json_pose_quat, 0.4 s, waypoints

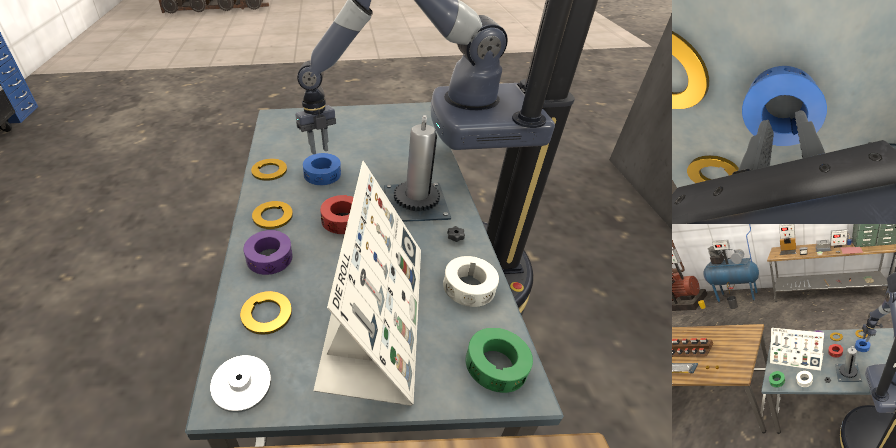R 536 69 89, -5 13 -99, -93 -37 0, 30. Base. Camera 495 1277 815, 0 -76 -65, -100 3 -4
{"arm": {"position": [0.536, 0.069, 0.089], "rotation": [0.041, -0.827, 0.558, 0.058], "gripper": 0.030}, "base": [0.000, 0.000, 0.000]}

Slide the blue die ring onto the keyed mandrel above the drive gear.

{"arm": {"position": [0.530, 0.084, 0.087], "rotation": [0.001, -0.841, 0.541, 0.003]}, "base": [0.001, 0.000, -0.001]}
